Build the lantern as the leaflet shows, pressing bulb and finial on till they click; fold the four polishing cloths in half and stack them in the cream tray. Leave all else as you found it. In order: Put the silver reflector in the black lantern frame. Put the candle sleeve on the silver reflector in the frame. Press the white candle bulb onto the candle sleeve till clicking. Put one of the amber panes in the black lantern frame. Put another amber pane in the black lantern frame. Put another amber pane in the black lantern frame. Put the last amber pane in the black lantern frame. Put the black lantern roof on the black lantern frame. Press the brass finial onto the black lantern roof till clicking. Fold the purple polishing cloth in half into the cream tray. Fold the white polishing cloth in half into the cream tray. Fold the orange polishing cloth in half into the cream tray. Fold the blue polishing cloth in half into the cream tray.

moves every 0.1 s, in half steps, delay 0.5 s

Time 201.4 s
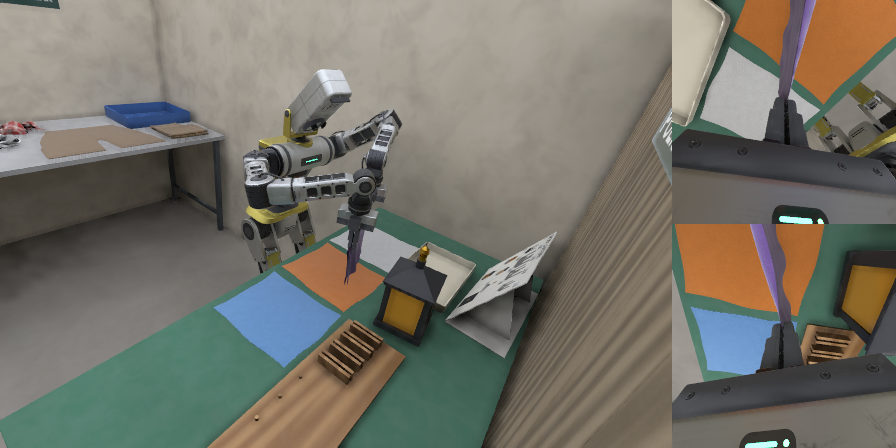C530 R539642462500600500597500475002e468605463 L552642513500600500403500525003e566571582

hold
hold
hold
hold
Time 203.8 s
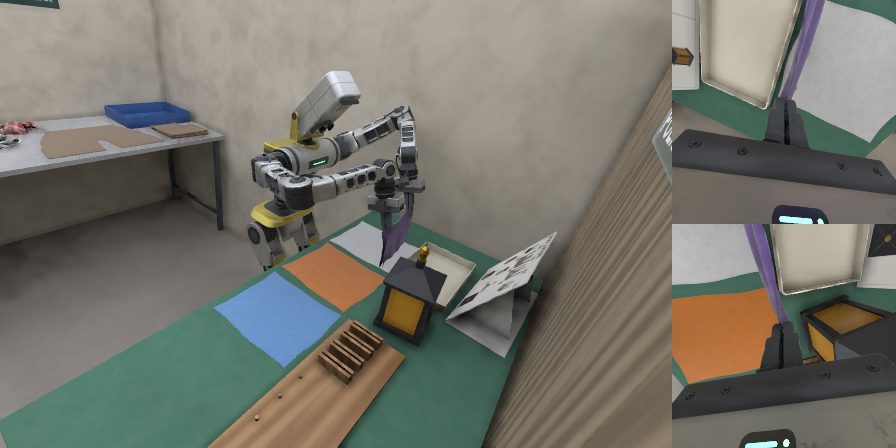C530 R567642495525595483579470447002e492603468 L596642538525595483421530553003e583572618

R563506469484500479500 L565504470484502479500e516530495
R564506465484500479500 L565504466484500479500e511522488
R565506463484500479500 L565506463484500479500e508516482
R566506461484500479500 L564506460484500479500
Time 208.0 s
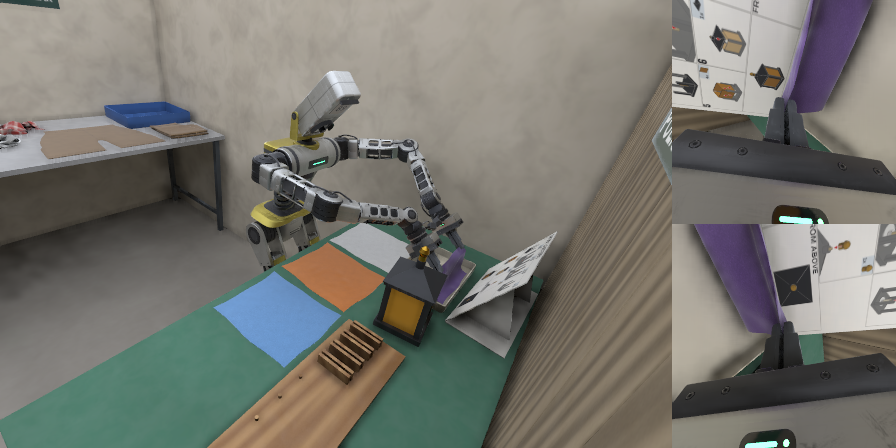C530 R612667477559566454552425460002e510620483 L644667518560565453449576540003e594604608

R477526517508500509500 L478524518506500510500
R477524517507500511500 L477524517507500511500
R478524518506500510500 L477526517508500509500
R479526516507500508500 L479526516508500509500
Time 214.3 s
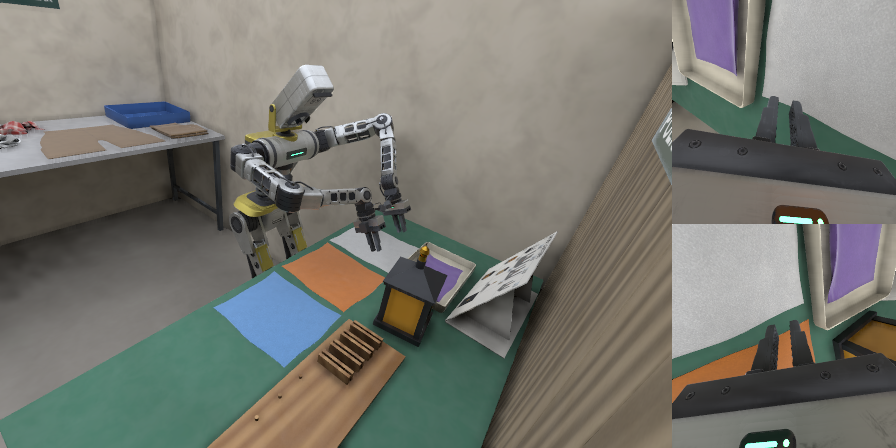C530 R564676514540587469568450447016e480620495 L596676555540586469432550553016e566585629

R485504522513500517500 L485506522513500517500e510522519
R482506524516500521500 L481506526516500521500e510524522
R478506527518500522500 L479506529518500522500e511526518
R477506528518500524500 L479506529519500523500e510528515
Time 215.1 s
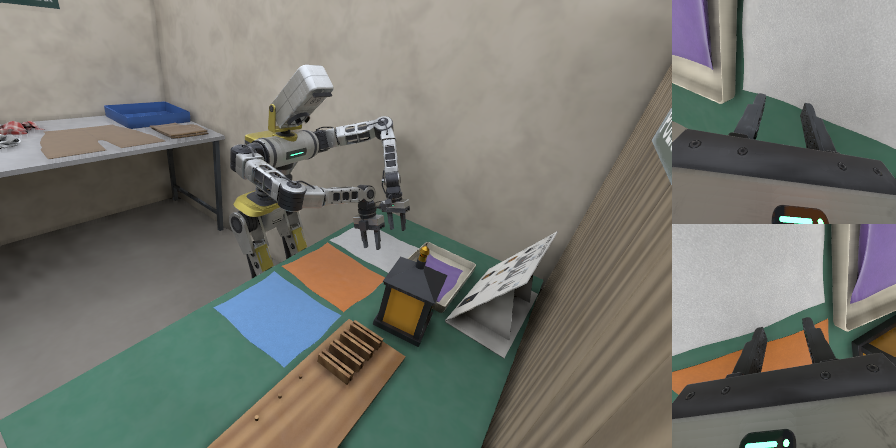C530 R559677520524595482575470442046e482620497 L591677561524595481425530559046e568590634

R487538515509500512500 L488540516511500513500e507534492
R492536507505500507500 L493538508e504524489
R497530501502500504500 L497530501
R500522500 L500520500500500500500
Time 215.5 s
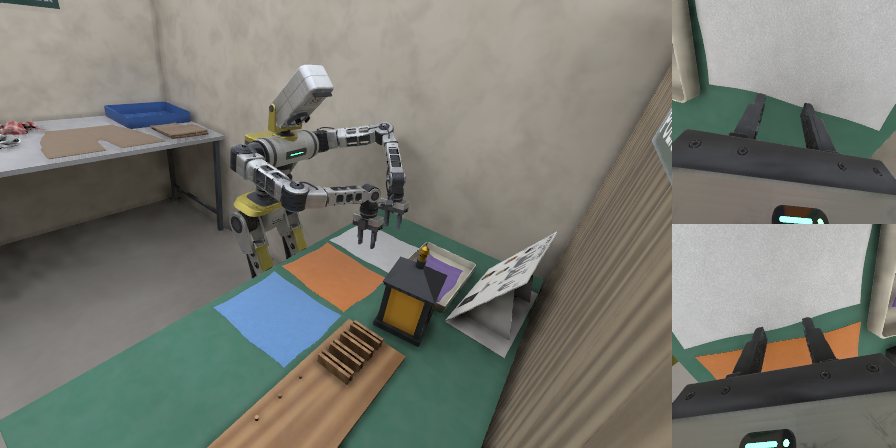C530 R554680526507600495579492439046e484623500 L586680568506600495422508562046e570598636

R500512500 L500512500
R500506500 L500506500
hold
hold
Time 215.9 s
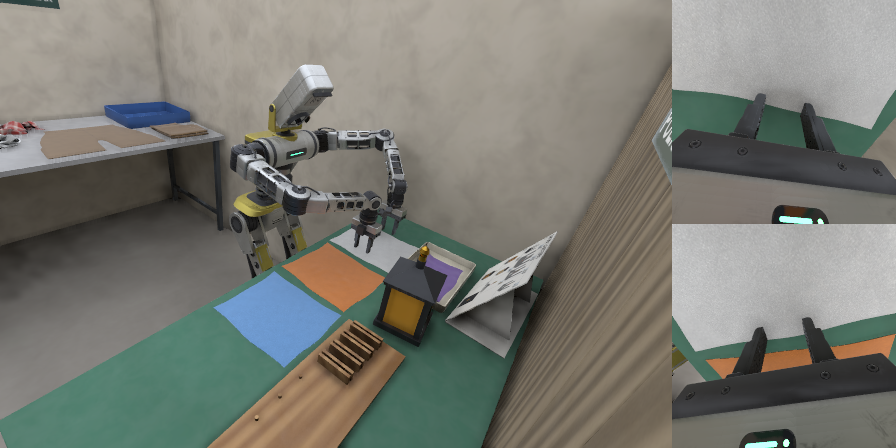C530 R552688528500600500579500439046e485627502 L584688570501600500421501562046e571603634

hold
R500506500 L500506500
R500514500 L500516500
R500512500 L500520500
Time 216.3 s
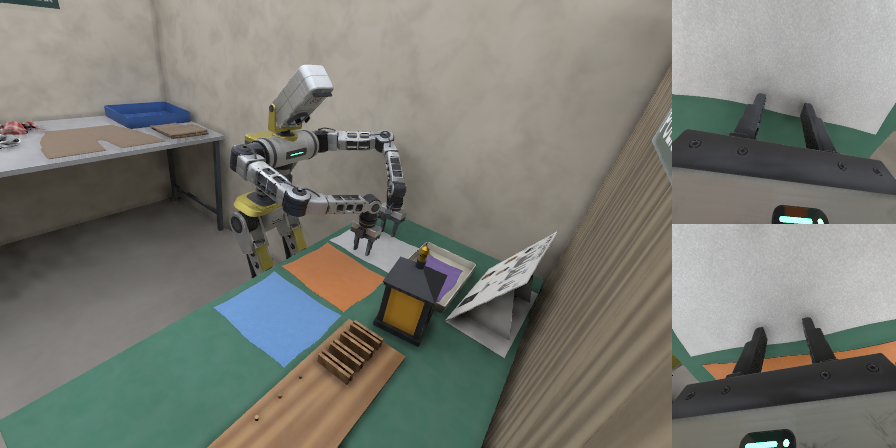C530 R552689528500600500579500439046e485628502 L584689570500600500421500562046e571604634

L500514500
hold
R500502500 L500504500
R500504500
R500504500 L500506500
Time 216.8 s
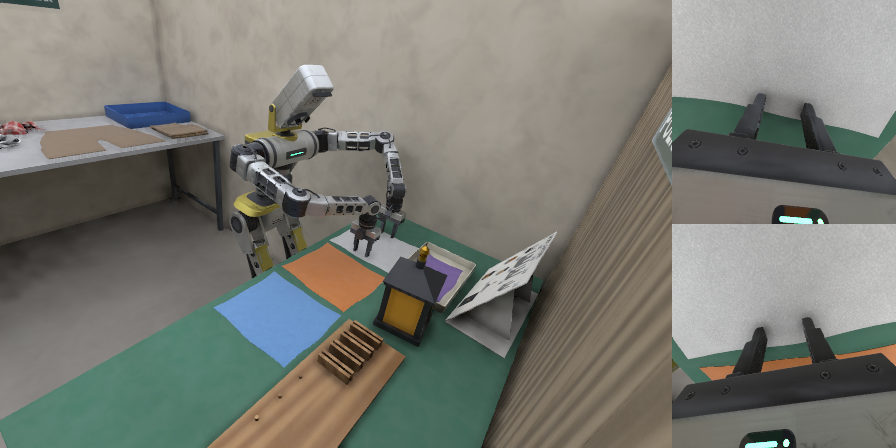C530 R552691528500600500579500439046e485629502 L584692570500600500421500562046e572605634

hold
hold
R500504500500500500497 L500506500500500500497
L500506500500500500496
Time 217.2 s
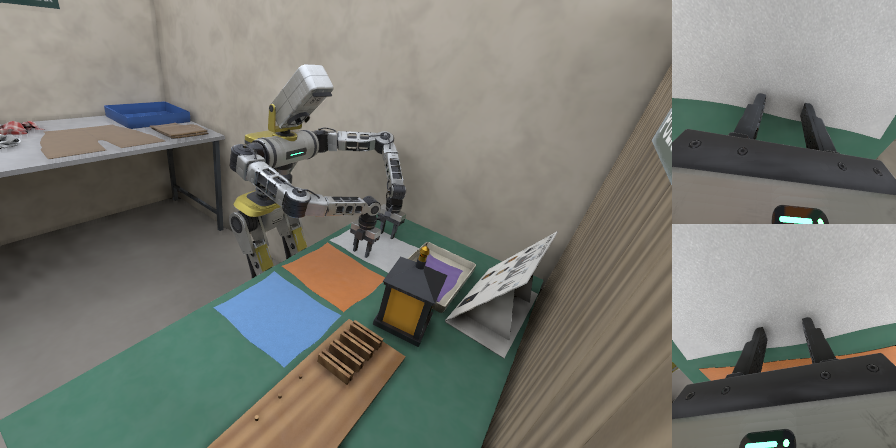C530 R552692528500600500579500439046e485629502 L584692570500600500421500562046e572605633

R501506498500500500497
L500506500500500500497
R501506498500500500497
L500506500500500500497
R501506498500500500497
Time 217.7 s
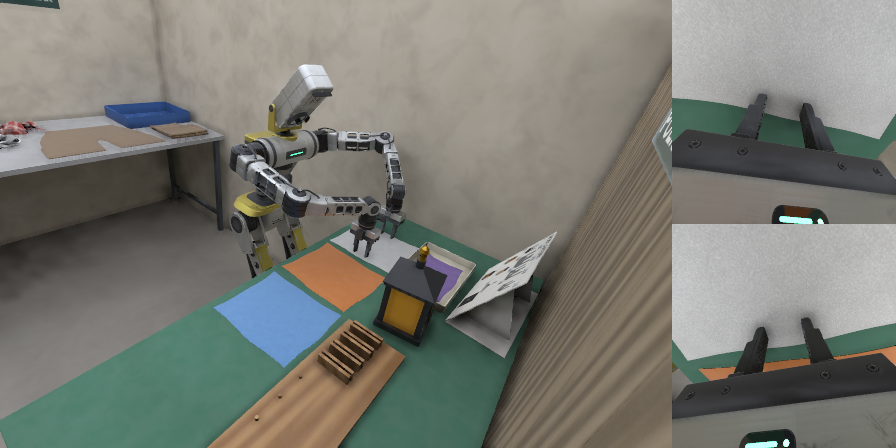C530 R552692528500600500579500439044e485629502 L584692570500600500421500562042e572605633

L500506500500500500497
R501504498500500500497
L500506500500500500497
R501506498500500500497
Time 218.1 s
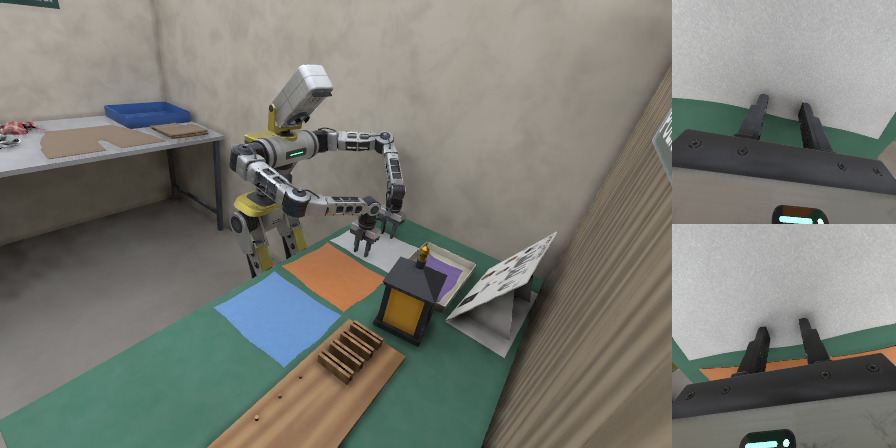C530 R552692528500600500579500439039e485629502 L584692570500600500421500562037e572605633

L502506501500500500497
R500506500500500500497
L500506500500500500497
R501506498500500500497
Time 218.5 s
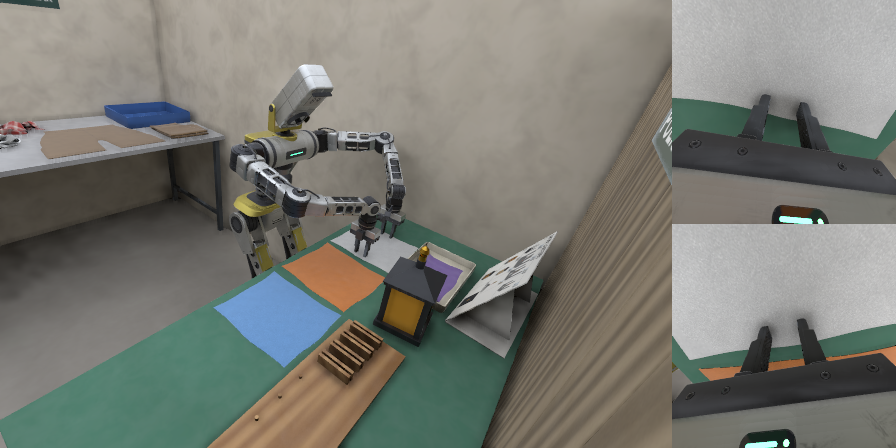C530 R552692528500600500579500439034e485629502 L584692570500600500421500561032e572605633

L500506500500500500497
R501504498500500500497
L502506501500500500497
R501506498500500500497
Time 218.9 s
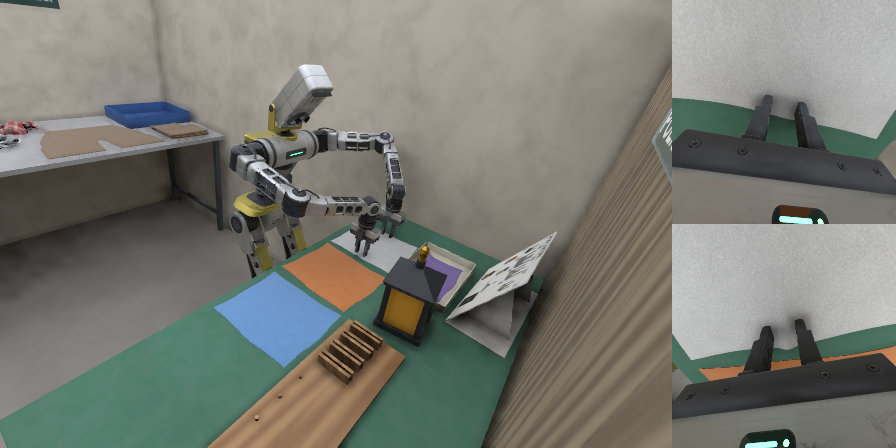C530 R552692528500600500579500439029e485629502 L584692570500600500421500561028e572605633

L500506500500500500497
R501506498500500500497
L500506500500502500497
R501506498500500500497
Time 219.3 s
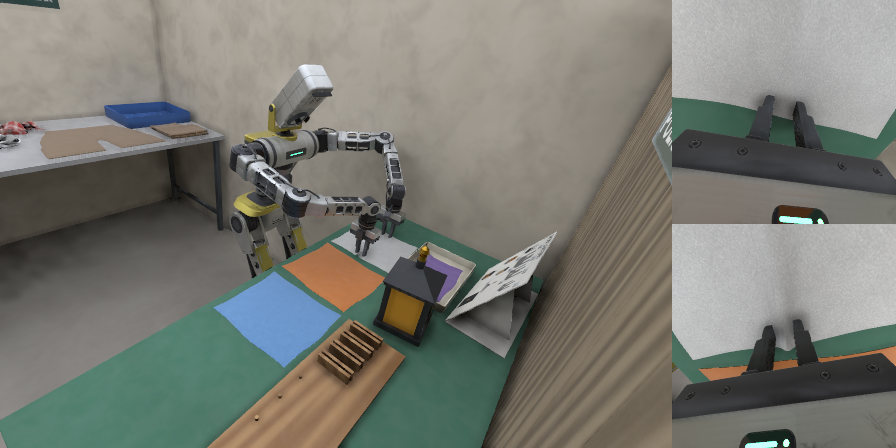C530 R552692528500600500579500439024e485629502 L584692570501600500421500561023e572605633

L502506501500500500497
R500506500500500500497
L502508501500500500497
R501506498500500500497
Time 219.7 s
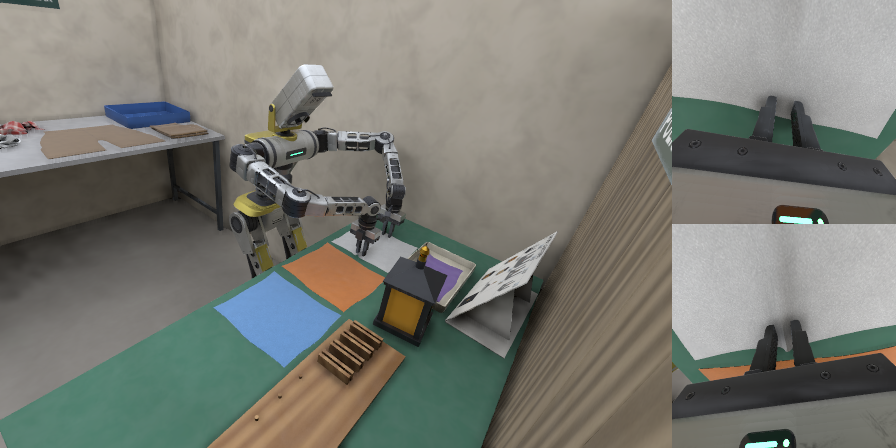C530 R552692528500600500579500439019e485629502 L584692570501600500421501561018e572605633

L502506501500500500497
R500506500499500502497
L502506501500500500497
R500506500500500500497
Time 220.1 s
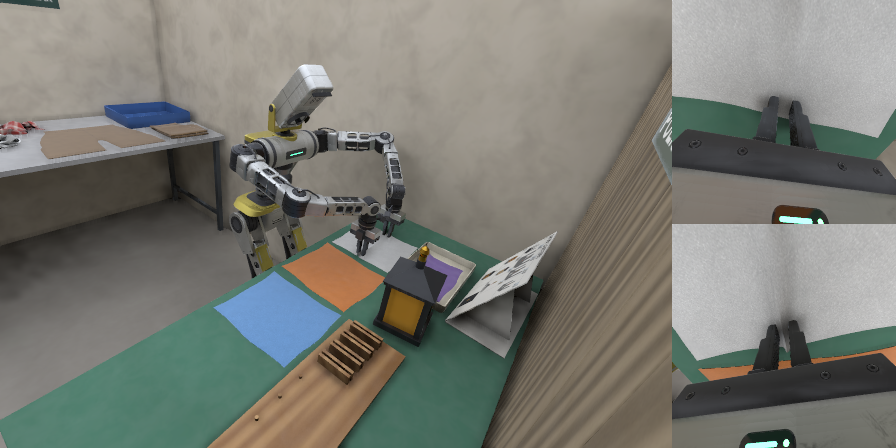C530 R552692528500600500579500439014e485629502 L584692570501600500421501561013e572605634

L500506500500500500497
hold
hold
hold
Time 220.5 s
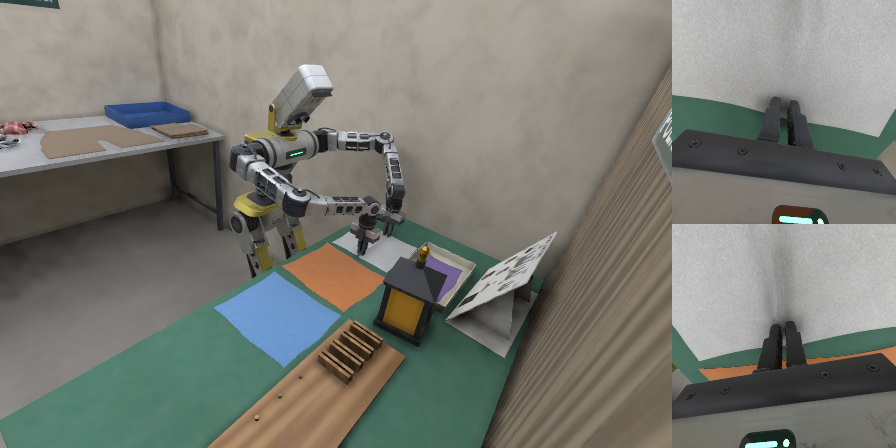C530 R552692528500600500579500439007e485629502 L584692570501600500421501561006e572605634

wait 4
L500508500
hold
hold
L500492500
L502484501
L503486499
hold
hold
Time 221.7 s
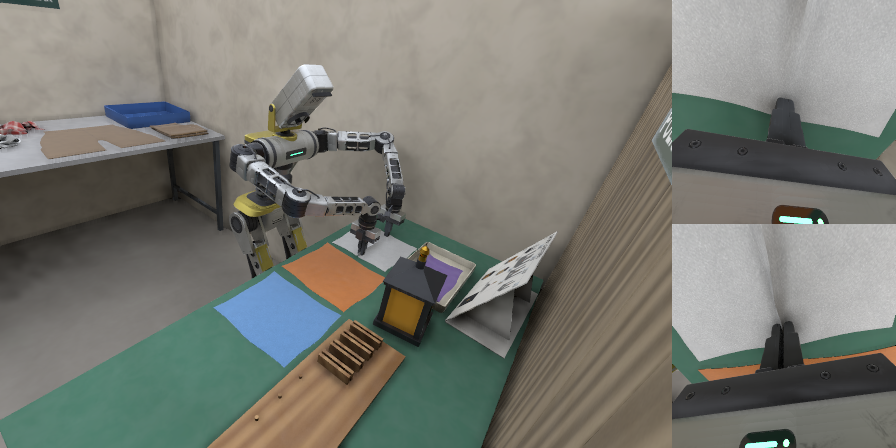C530 R552692528501600500579499439003e485629502 L584692570501600500421501561000e572605634

hold
L498500495500500500540
L498500492502500501540
L498502495502500501539
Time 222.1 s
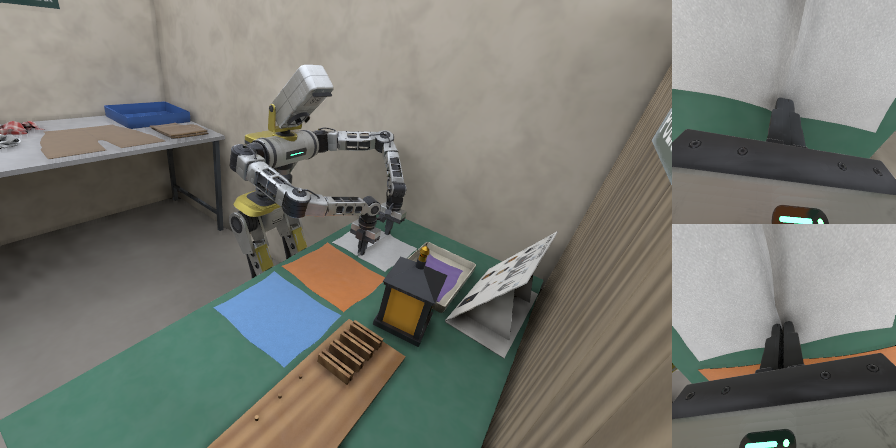C530 R552692528501600500579500439003e485629502 L584689570501600500421501561000e571604634

hold
hold
hold
L500506500
L500518500
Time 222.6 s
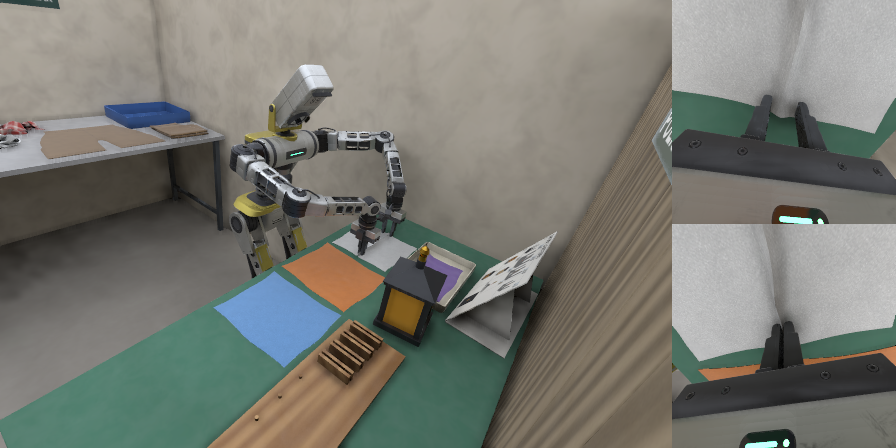C530 R552692528501600500579500439003e485629502 L584689569500600500421500561053e571604633

L500524500
L501518498
hold
hold
L500510500
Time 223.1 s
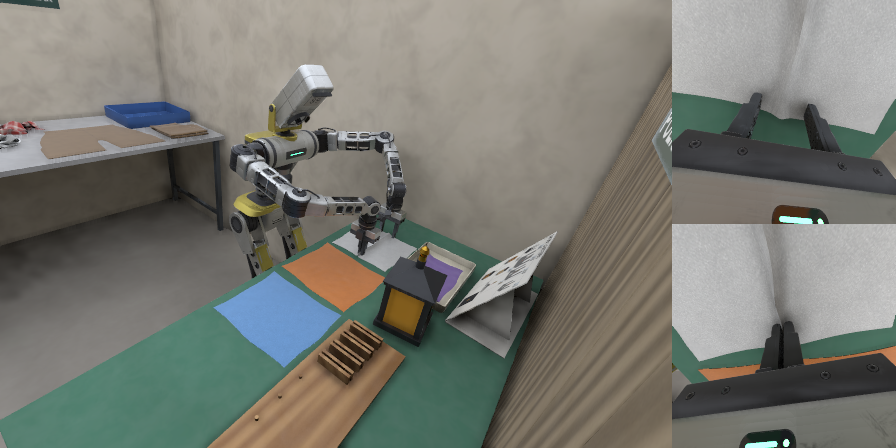C530 R552692528501600500579500439003e485629502 L584690569500600500421500561054e571605633

L500508500
hold
L501506498
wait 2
L501508498498500499497
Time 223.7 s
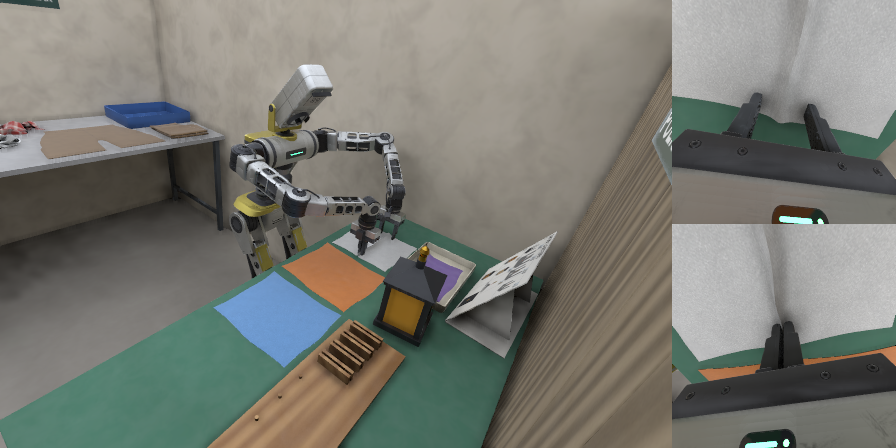C530 R552692528501600500579499439003e485629502 L584692569500600501421500561054e571606632

hold
L500506500499500502497
hold
L503506499500500500497
hold
L500506500500500500497
L500508500
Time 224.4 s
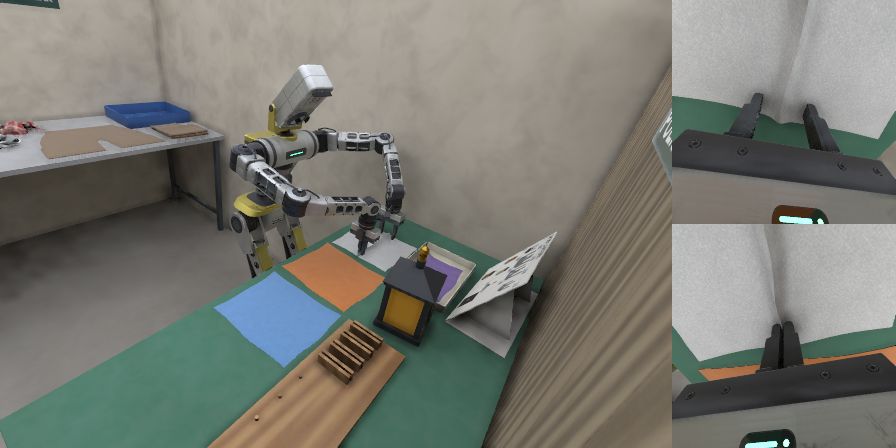C530 R552692528501600500579499439003e485629502 L584692569501600500421500561050e572606632

L500508500500500500497
hold
L502508501500500500497
hold
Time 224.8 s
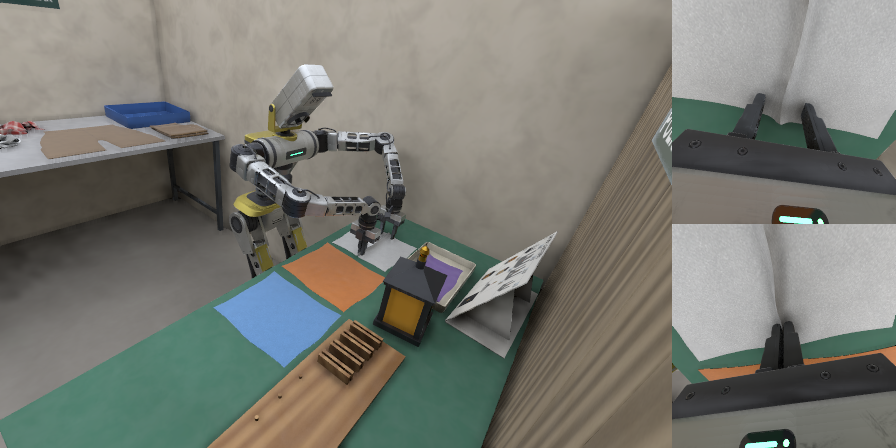C530 R552692528501600500579499439003e485629502 L584692569501600500421500561045e571606632

L502506501499500502497
hold
L500508500500500500497
hold
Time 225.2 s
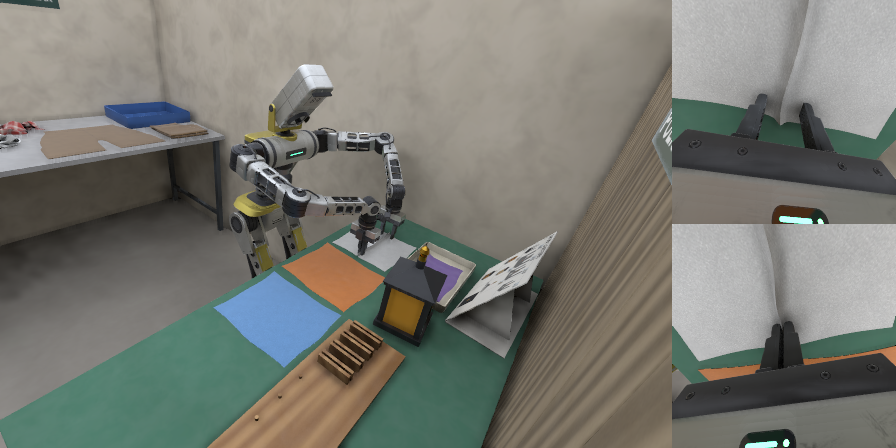C530 R552692528501600500579499439003e485629502 L584692569501600500421500561040e572606632

L499508502500500500497
hold
L502508501500500500497
hold
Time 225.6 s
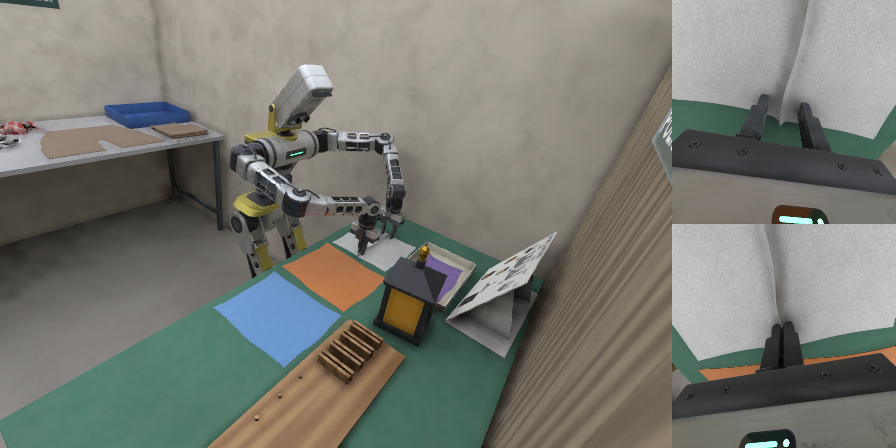C530 R552692528501600500579500439003e485629502 L584692569500600500421500561035e572606632

L502508501500500500497
hold
L502508501500500500497
hold
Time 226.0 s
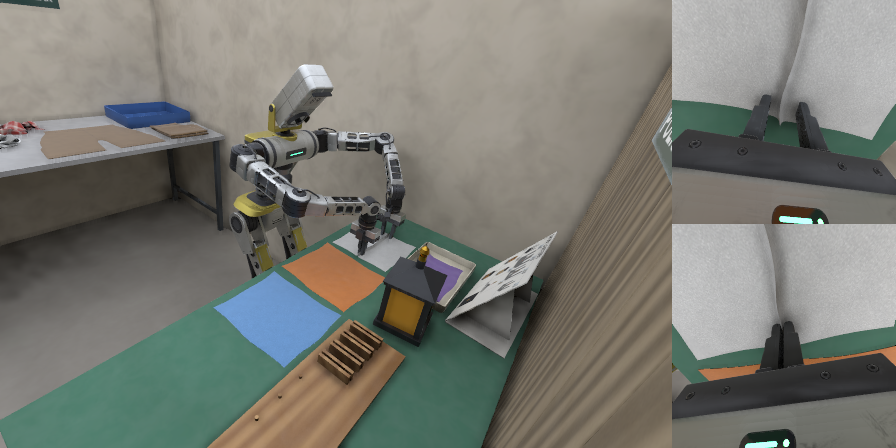C530 R552692528501600500579499439003e485629502 L584692569501600500421500561031e572606632

L502508501500500500497
hold
L502506501500500500497
hold
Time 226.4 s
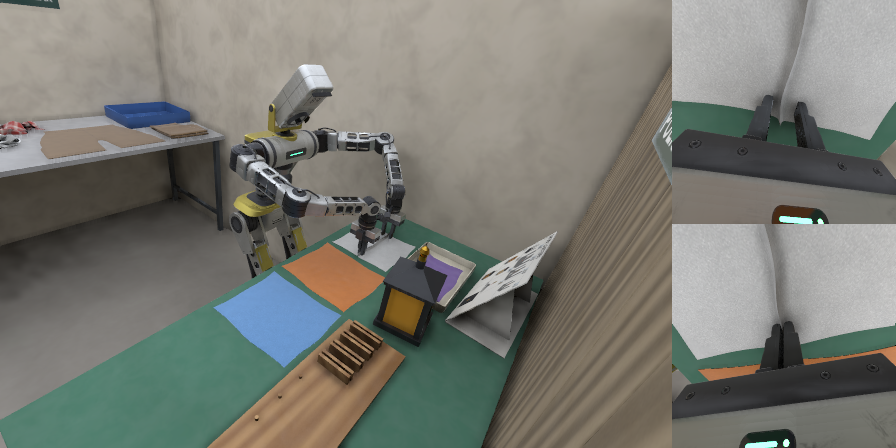C530 R552692528501600500579499439003e485629502 L584692569501600500421501561026e572606632

L502508501500500500497
hold
L502508501500500500497
hold
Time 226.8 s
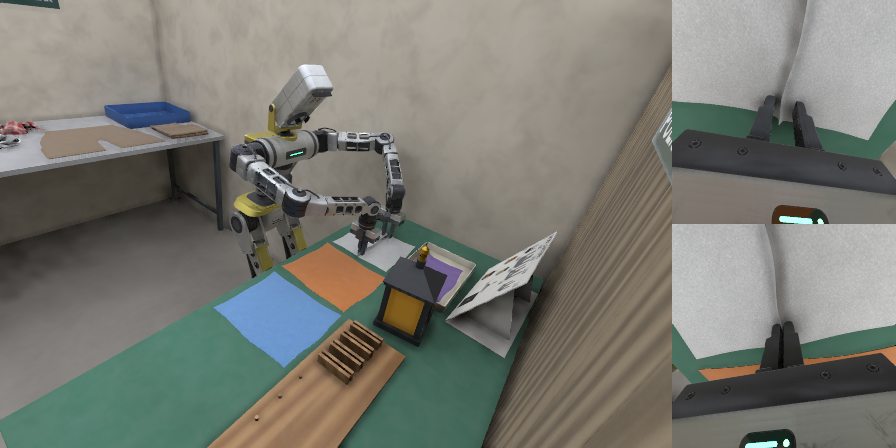C530 R552692528501600500579499439003e485629502 L584692569501600500421500561022e572606632

L502508501500500500497
hold
L502508501500500500497
hold
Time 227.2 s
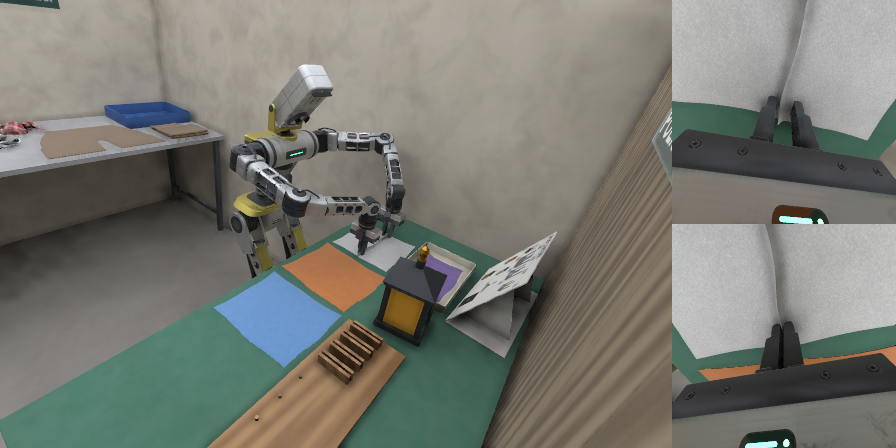C530 R552692528501600500579499439003e485629502 L584692569501600500421501562017e572606632

L502508501500500500497
hold
L502506501500500500497
L502508501
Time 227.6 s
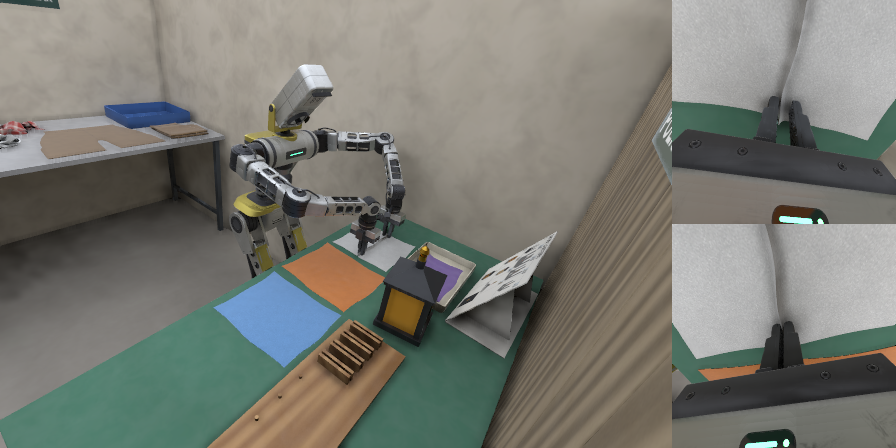C530 R552692528501600500579499439003e485629502 L584692569501600500421501562013e572606632

L502508501500500500497
hold
L499508502
hold
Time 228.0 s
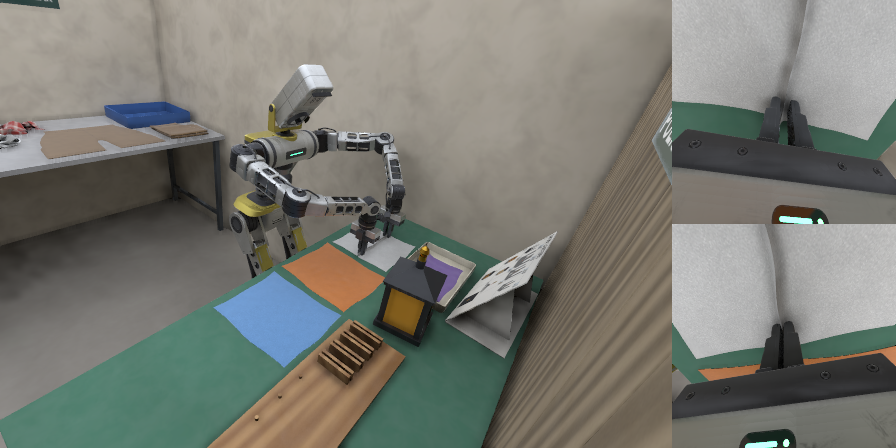C530 R552692528501600500579499439003e485629502 L584692569501600500421501562006e572606632

hold
L499508502501500503508
hold
hold
L499508502500500500500
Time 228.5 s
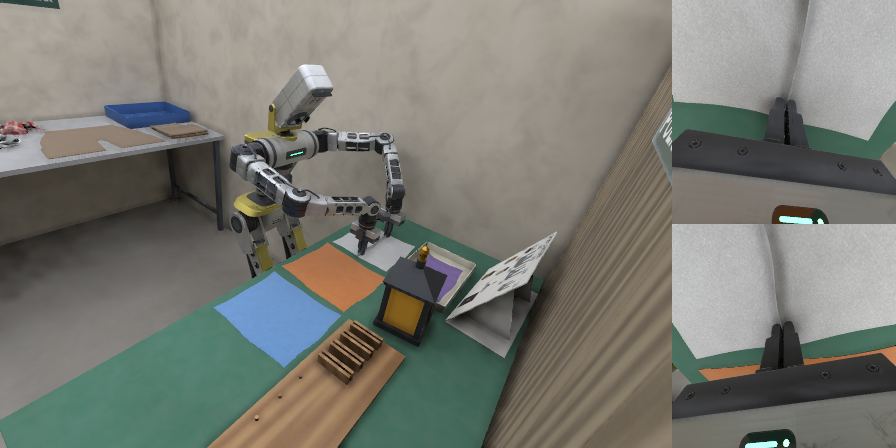C530 R552692528501600500579500439003e485629502 L584692568501600500421501562002e572606632

hold
hold
L499508502500500500490
hold
hold
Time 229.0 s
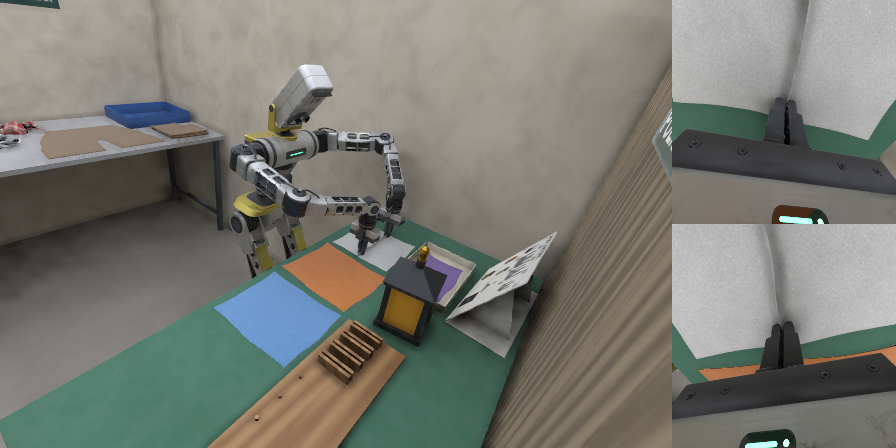C530 R552692528501600500579500439003e485629502 L584692568501600500421501562003e572606632

hold
hold
R498498499 L499498502
R498488499 L499488502
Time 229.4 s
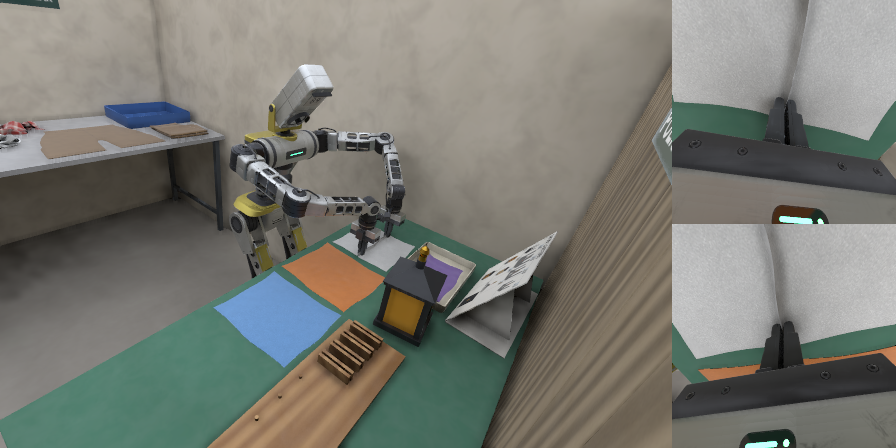C530 R552692528501600500579500439003e485629502 L584692568501600500421501562002e572606632

R500474500 L500474500
R500462500 L500462500
R500452500 L500452500
R500444500 L500444500
R500438500 L500438500
R500434500 L500434500
R500432500 L500434500
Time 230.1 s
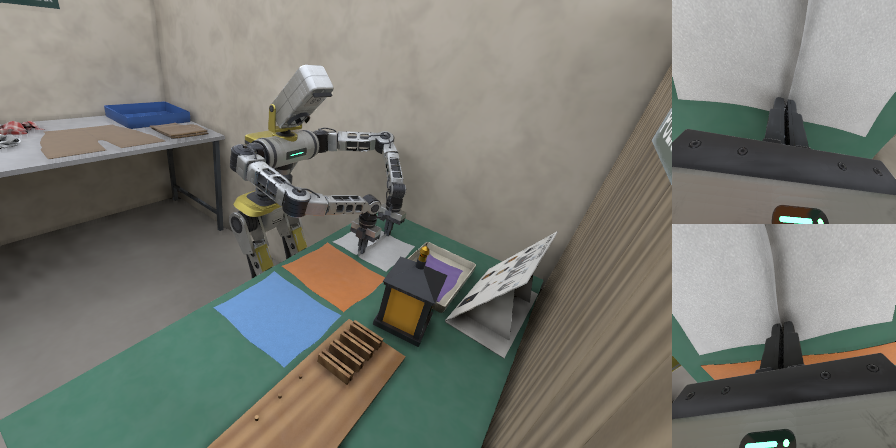C530 R552688528500600500579500439003e485626501 L584688569501600500421501562002e571604634

R500434500 L500432500
R502434501 L500432500e491468504
R500434500 L500434500e491468504
R500436500 L500438500e492474502
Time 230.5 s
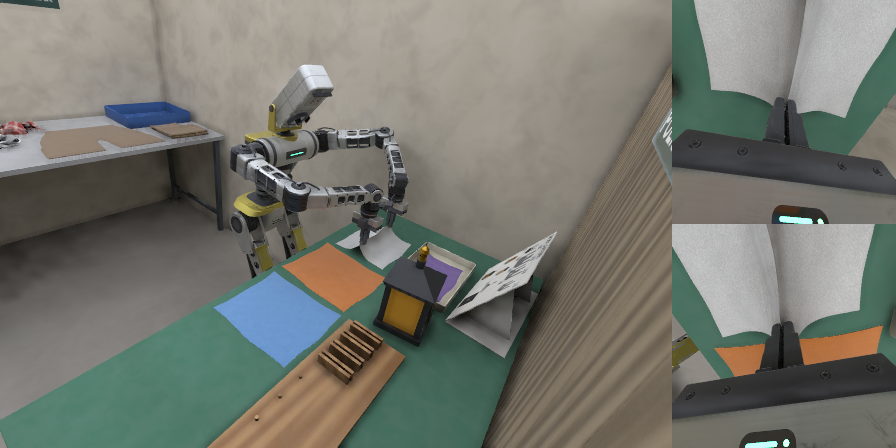C530 R552675528500600500579500439003e485620500 L584675569501600500421501562002e570598637

R500442500 L500442500e492476502
R500450500 L500450500
R500454500 L500454500
R500464500 L500464500
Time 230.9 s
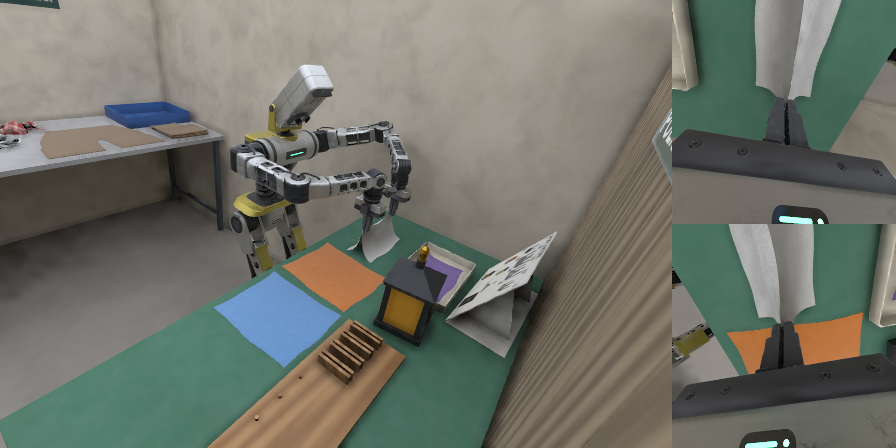C530 R552660528500600500579500439003e486612501 L584660569501600500421501562002e569592638

R500472500 L500472500
R500480500 L500482500
R500488500 L500488500
hold
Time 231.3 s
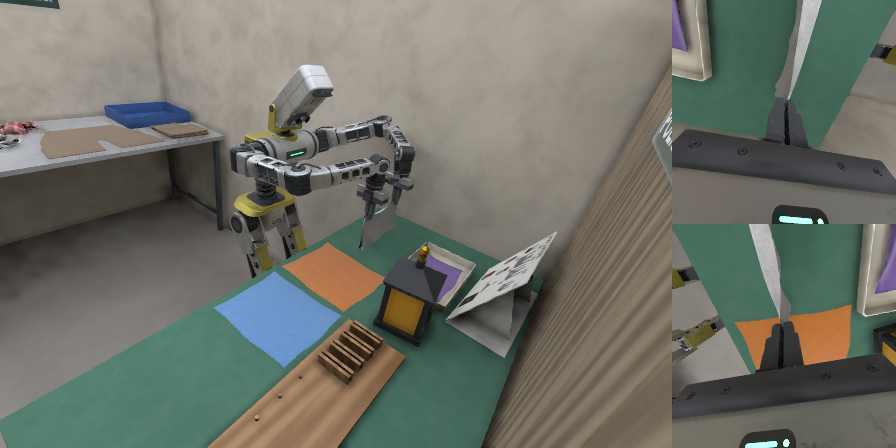C530 R552648528500600500579500439003e486606502 L584648569501600500421501562002e567587639

hold
hold
B501500500
L500500500 B509500499
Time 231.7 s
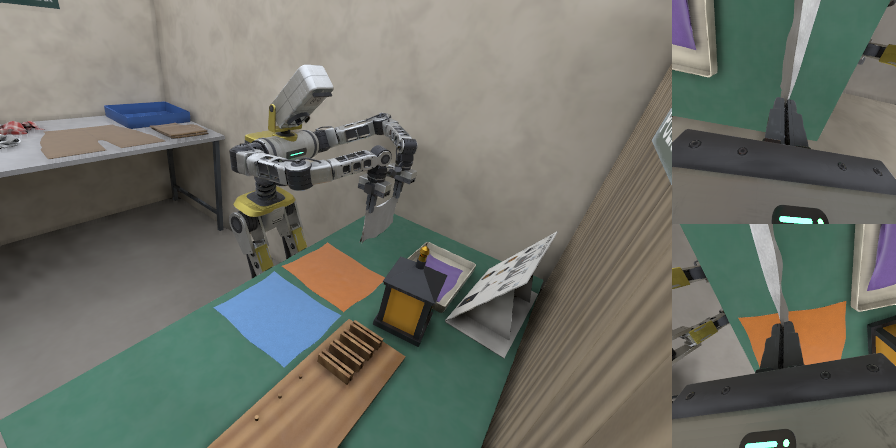C530 R552642528500600500579500439003e486603503 L584642569501600500421501562002e566586639

B524500498
B540500497
B550500496
B551500495
